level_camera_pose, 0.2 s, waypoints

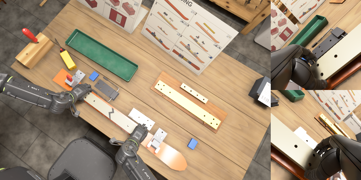R 21 923 5, 0 100 0, 58 0 81, 47, tips 13 11 105, 17 70 105, 3 70 105, -11 70 102, -23 67 92. L -239 923 191, 0 100 0, -59 0 -81, 47, tips 13 -11 105, 17 -70 106, 4 -71 105, -11 -71 102, -23 -67 92. Base. Camera 972, 2 97 23, 100 -2 0
R505731251500600500558500581047t500500500i500500500m500500500r500500500l500500500 L440731298500600500441500419047t500500500i500500500m500500500r500500500l500500500 B500500500

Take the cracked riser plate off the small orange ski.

R505730251500600500558500581032t501521496i499487499m500493499r500496500l500499500 L440730298500600500442500419032t501478496i500511499m500507499r501504500
